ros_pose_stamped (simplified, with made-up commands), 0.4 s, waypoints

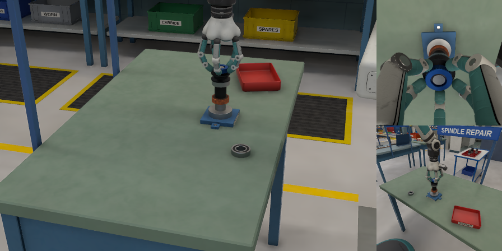R 571 -134 168, 0 0 -100, -66 75 0, 43, tips 0 -30 146, 28 -9 146, 17 24 146, -16 24 147, -28 -9 147. Base. Camera 91 1225 724, 35 -81 -46, -92 -39 -2
pose: {position: {x: 0.5710, y: -0.1339, z: 0.1680}, orientation: {x: 0.351, y: -0.936, z: 0.001, w: 0.001}}
gripper: {position: 0.0433}
thumb: {thumb_x: 0.0000, thumb_y: -0.0297, thumb_z: 0.1462}
index: {index_x: 0.0282, index_y: -0.0093, index_z: 0.1461}
middle: {middle_x: 0.0170, middle_y: 0.0244, middle_z: 0.1456}
ring: {ring_x: -0.0165, ring_y: 0.0245, ring_z: 0.1465}
little: {little_x: -0.0282, little_y: -0.0090, little_z: 0.1466}
base: {forward: 0.0000, left: 0.0000, turn_left: 0.000}

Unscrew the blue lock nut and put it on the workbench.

pose: {position: {x: 0.5718, y: -0.1341, z: 0.1677}, orientation: {x: -0.064, y: -0.998, z: 0.001, w: 0.002}}
gripper: {position: 0.0513}
thumb: {thumb_x: 0.0000, thumb_y: -0.0333, thumb_z: 0.1462}
index: {index_x: 0.0316, index_y: -0.0107, index_z: 0.1461}
middle: {middle_x: 0.0195, middle_y: 0.0274, middle_z: 0.1468}
ring: {ring_x: -0.0193, ring_y: 0.0271, ring_z: 0.1466}
little: {little_x: -0.0318, little_y: -0.0097, little_z: 0.1467}
base: {forward: -0.0006, left: 0.0006, turn_left: 0.000}
